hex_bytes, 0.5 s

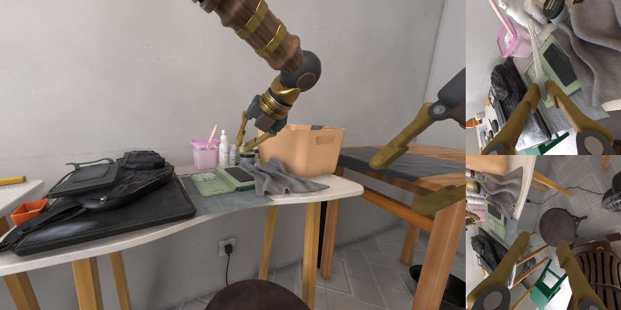R 213 82 220, -22 81 54, 30 59 -75, 50. L 30 78 486, -46 72 52, 85 53 1, 9. Camera 203, 0 22 98, 100 1 0

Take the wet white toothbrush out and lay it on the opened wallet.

80080080080080080080B73C8DB8EA5E47BB421FEE
